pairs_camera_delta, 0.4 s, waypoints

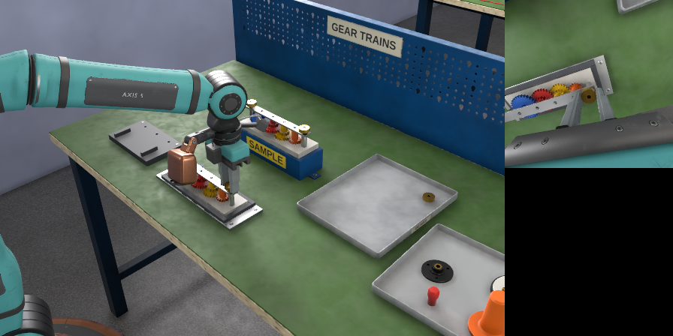R -51 35 1287, 4 83 56, 59 43 -68, 27. Camera 834, -5 -83 -56

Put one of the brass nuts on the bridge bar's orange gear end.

position x=+1 y=+1 z=+1 rotation rx=-2.1 ry=-38.8 rz=-26.3 grip=+15
